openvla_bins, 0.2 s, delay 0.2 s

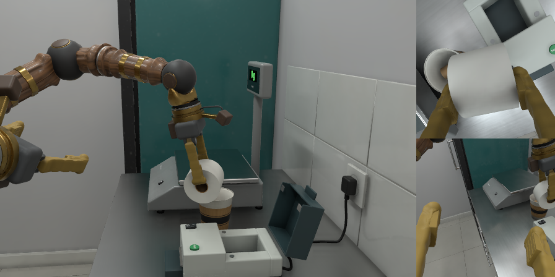R -245 13 571, 12 -4 99, 89 44 -9, 100. L -14 70 828, 22 94 27, -17 31 -94, 62. Camera 1376, 1 -97 -24

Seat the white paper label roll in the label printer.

128 128 128 128 128 128 255 144 138 115 124 113 116 137
